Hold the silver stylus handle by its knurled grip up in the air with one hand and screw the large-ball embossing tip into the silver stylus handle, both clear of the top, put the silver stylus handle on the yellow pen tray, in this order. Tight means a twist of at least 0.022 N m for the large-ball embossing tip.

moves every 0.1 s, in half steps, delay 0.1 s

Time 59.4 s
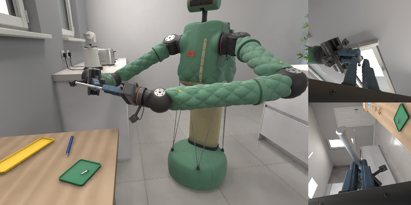C518 R445537412542503409484599495009e422562586 L452538410404486526485446417012e629532417

L502498502605516472500
L502498502604516470500
L502494502608516470500e475442491
L500494502607516472500
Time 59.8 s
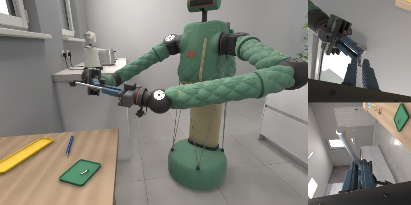C518 R445537412542503409484599495009e422562586 L452538410404486526471523407012e628523415

L500496502599514474500
L500498502563510482500
L502498502
hold
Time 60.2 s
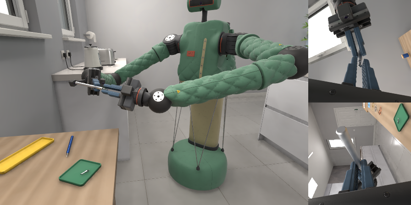C518 R445537412542503409484599495009e422562586 L452538410404486526473579445012e626513414

hold
L502496502500500500488
hold
hold
